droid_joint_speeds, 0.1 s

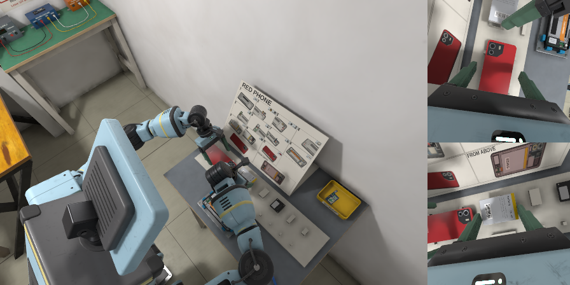R joints 121 18 -85 91 -123 86 73, 632 -45 54, 51 -1 -86, 0 -100 2, 78. L joints 110 26 -63 72 -87 86 -48, 632 103 55, -1 -50 -87, -100 1 0, 92. Torso joints 296. Base. Camera 320 -391 1025, 29 48 -83, 75 -65 -11

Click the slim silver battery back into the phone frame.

[0.00, 0.21, 0.05, 0.81, 0.00, 0.37, 0.52, 0.38, 0.00, 0.00, 0.00, 0.00, 0.00, 0.00, 0.00, 0.17, 0.000, 0.000, 0.000, 0.00]
